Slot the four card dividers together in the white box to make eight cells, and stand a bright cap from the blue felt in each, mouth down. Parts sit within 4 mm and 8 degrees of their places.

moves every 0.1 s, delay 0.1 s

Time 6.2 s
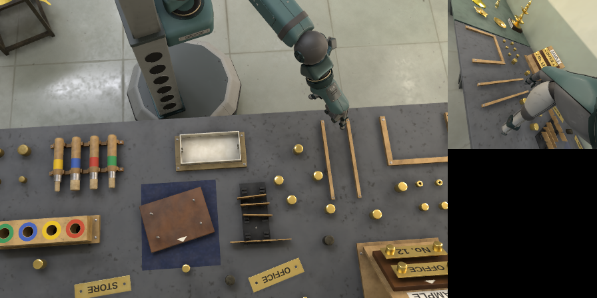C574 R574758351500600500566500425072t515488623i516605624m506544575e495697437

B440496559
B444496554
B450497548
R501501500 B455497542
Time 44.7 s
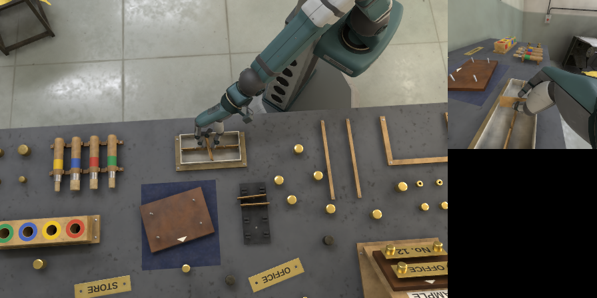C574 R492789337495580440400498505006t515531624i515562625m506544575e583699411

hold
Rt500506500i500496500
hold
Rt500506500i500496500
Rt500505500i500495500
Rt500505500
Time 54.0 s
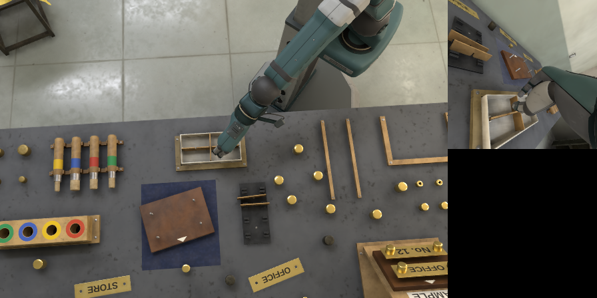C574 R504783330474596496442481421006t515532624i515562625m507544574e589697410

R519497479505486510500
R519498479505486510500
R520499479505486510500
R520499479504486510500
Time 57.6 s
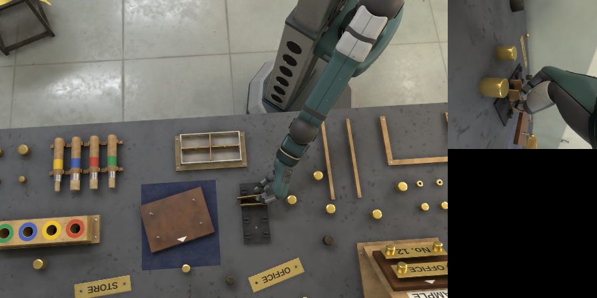C574 R529792300435574483512488401000t515536624i516559625m507544574e594701397

Rt500504500i501495500
Rt500505500i500495500
Rt500502500
Rt501504498i501496498m500500499
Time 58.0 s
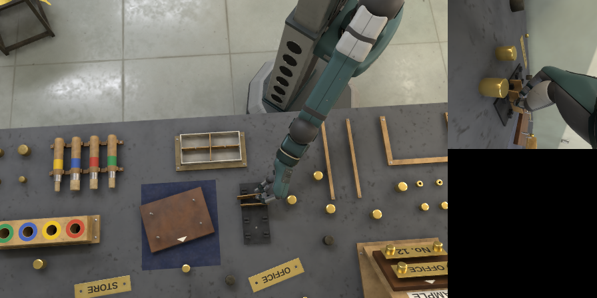C574 R529792300435574483512488401000t515539625i516555626m507544574e594701397

Rt501506497i501494497m500500497
hold
Rt500508498i501493498m500500497
Rm500500497
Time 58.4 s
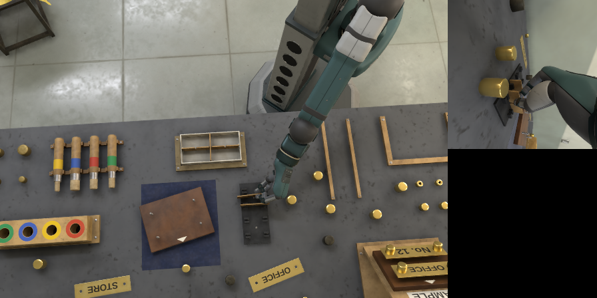C574 R529792300435574483512488401000t515540624i516554625m507544572e594701397

R500497500m500500497
R500491500
R500483500t501507498i501492498m500500497
R500476500
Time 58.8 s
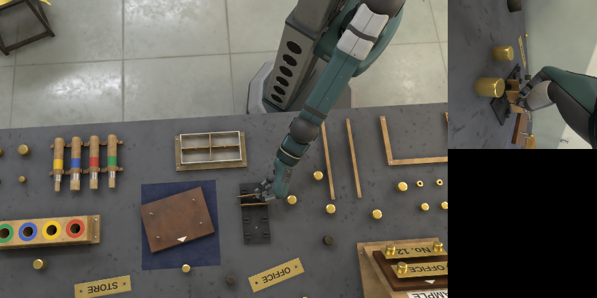C574 R529789300435574483512488401000t515541624i516554626m507544569e594700398

R500475500
R500480500m500501498
R500489500
R500495500
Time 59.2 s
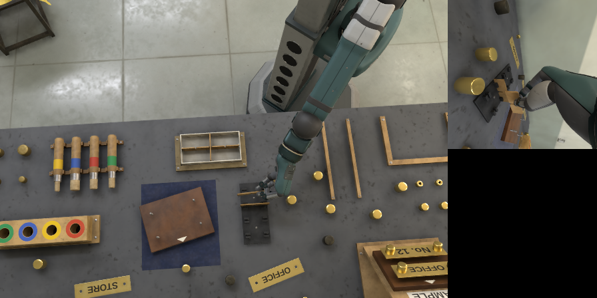C574 R529780300435574483512488401000t515540625i516553626m507544566e597697402

R500498500
hold
hold
hold
B498500502
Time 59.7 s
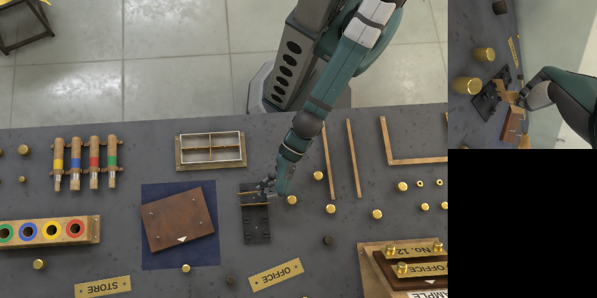C574 R529779300435574483512488401000t515540625i516553626m507545565e597697403

B494500505
B489500508
B484500512
B479500515
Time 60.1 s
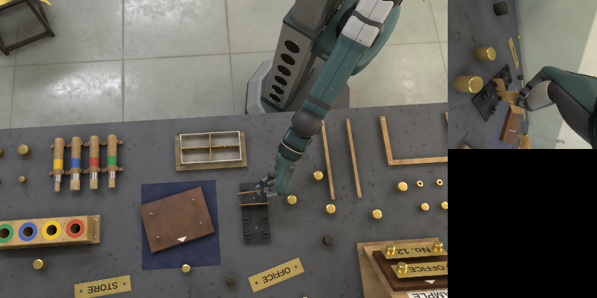C574 R529779301435574482514488402000t515540625i516553626m507545565e596697404

B475500519
B471499522
R501500500 B466499525
B462499526
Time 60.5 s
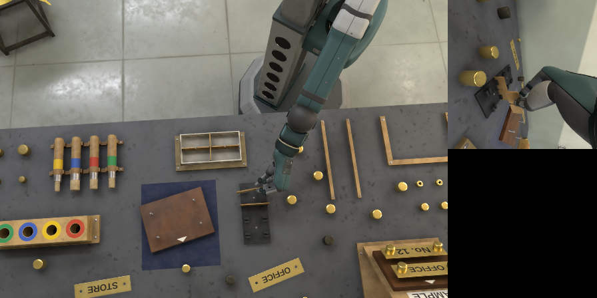C574 R528779303436574478520488403000t515540625i516553626m507545565e589697409

B458499529
B455499533
B451498536
B447498539
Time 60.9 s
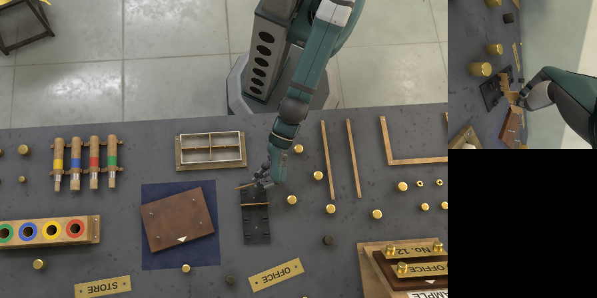C574 R526779307438574472529488405000t515540625i516553626m507545565e577697418

B444498540
B441498541
B438497545
B435497547
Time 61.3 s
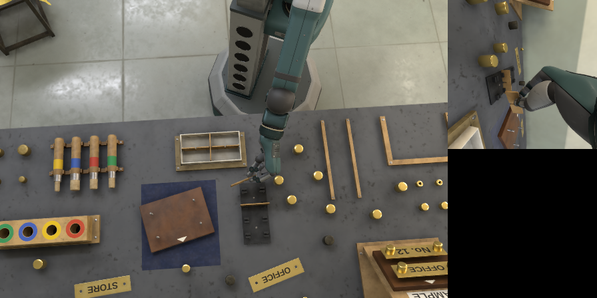C574 R523779311442574465540488409000t515540625i516553626m507545565e561697427

B433497548
B431497549
B429496551
R501500500 B428496552
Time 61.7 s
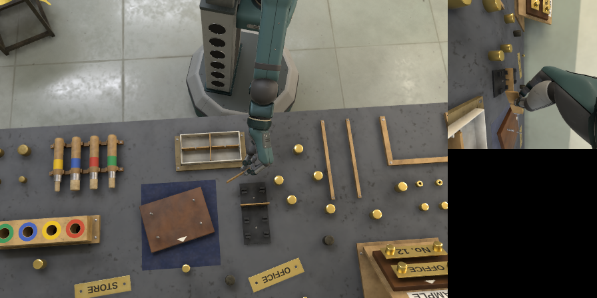C574 R519779316448574457553488416000t515540625i516553626m507545565e539697436

B426496552
B425496552
B425496553
B424496554
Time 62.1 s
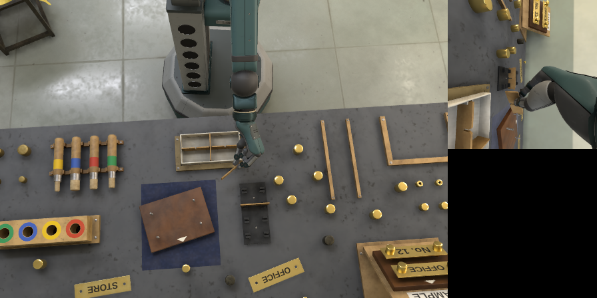C574 R514779320455574450565488425000t515540625i516553626m507545565e514697442

B424496555
B424496555
B425496554
B424496554
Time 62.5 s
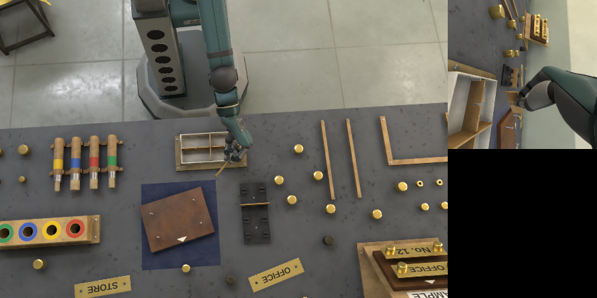C574 R508779323464574443576488436000t515540625i516553626m507545565e488697444

Rt502507498m500500499 B426496552
B427496552
B429496551
B431496549
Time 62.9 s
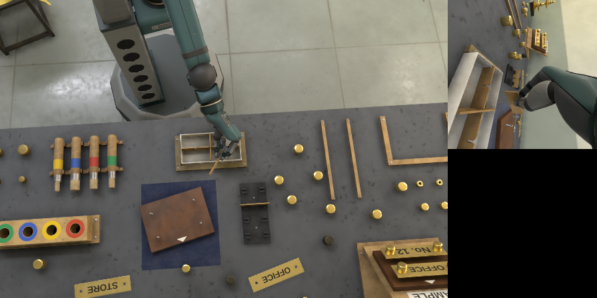C574 R501779326475574437587488451000t515540625i516553626m507545564e462697442

B433496547
B435497545
B437497543
B440497542
